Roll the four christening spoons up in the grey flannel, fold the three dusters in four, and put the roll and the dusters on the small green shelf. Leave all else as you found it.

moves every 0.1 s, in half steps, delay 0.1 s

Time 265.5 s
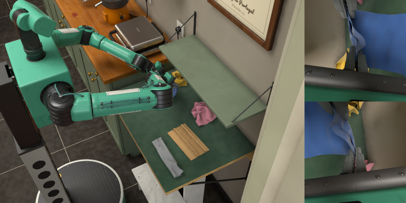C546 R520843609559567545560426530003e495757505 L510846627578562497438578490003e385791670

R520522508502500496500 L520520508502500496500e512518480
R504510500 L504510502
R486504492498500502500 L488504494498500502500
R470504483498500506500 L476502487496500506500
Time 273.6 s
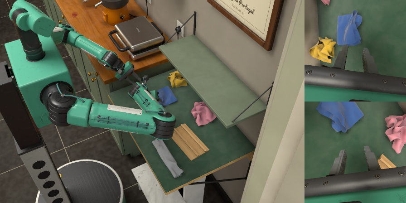C546 R490843577541582540591463482040e496766474 L462840617564576489424561479033e353794679

R512500488504518516500e500496488 L484486484481494524500
R514500488506516516500e500494486 L486486486482494522500
R516500488504516516500 L486486486482496522500
R518500488504518516500 L488484486481496524500e522484504
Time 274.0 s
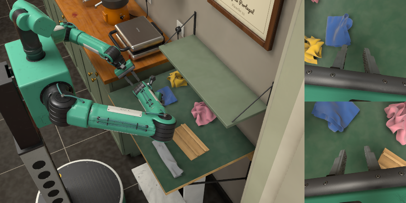C546 R494843575536585538592475469040e495766470 L459837614551584480416543468035e356791680

R520500488504516516500 L490486486481496524500e524484503
R522500488504516516500 L490484488481494524504
R522500488504516516500 L490484488483494524500
R524500489504518516500 L492484488484496522500
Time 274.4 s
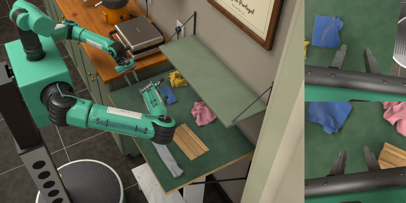C546 R498843573530588536589487457040e495765467 L457834611536588470411523460039e360788680

R524500489504518516500 L494484488482496522500
R526502487504518514500 L496484490482496522503
R528504487506520506500 L498484490482496512500
R532506489506524500503 L498482490482498500500
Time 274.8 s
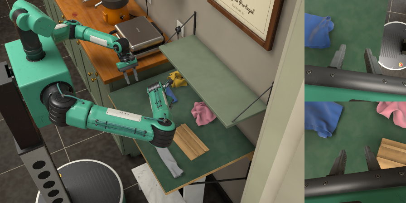C546 R505844571525590535583499444040e495766464 L456831609523588458411503455042e364788680

R536508489506526496500 L498482490482500494500
R542512489506528492500 L498480490482500492504
R548518489506528492500 L498482490482500492500
R552520491506528492500e496520506 L500480490480500490500
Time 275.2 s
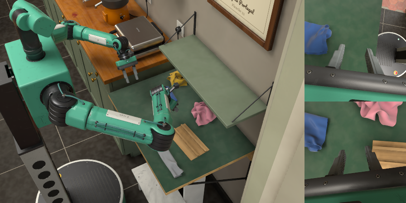C546 R514847568535588533570499429043e493769462 L456827607527580447411500455046e360789680

R558522491506528492500e498518514 L502480488480500490500
R562524491508528490500e496522514 L502478488480500490504
R562526491508528492503 L502478488482500492500
R558524491506526492500 L502478490484500492500
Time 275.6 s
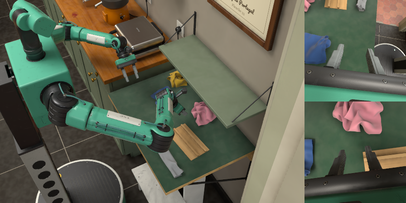C546 R527852566546584529553500415045e492774464 L457823605533570436411500455050e356790680

R534514493502516494500 L500488494490500494500
R510504496 L498496498496500498500
hold
L498498498
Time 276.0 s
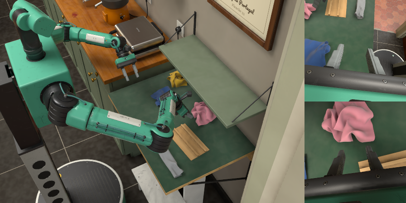C546 R534855565551582525545499410046e492777466 L457821604535564432411500455050e354791680

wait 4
R498496500
hold
R500498500
hold
